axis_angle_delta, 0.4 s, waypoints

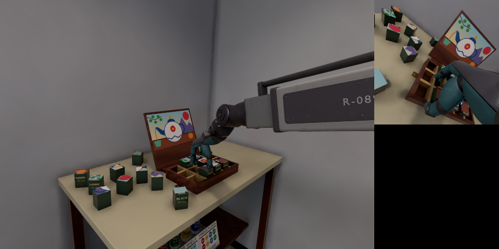R 682 99 82, 0 -1 -100, 97 26 0, 64, tips 15 8 122, 24 87 123, 6 87 123, -8 31 78, -18 32 70. Base. Camera 58 418 390, 90 -38 -22, -38 -92 4

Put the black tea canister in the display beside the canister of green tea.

position: -7.6 10.2 0.4; rotation: 0.02 0.02 -1.00 22.1; gripper: 6.4; thumb: 0.0 0.0 0.0; index: 0.0 -0.1 0.0; middle: 0.0 -0.1 0.0; ring: 0.0 0.0 -0.1; little: 0.0 0.0 0.0
base: 0.0 0.0 0.0
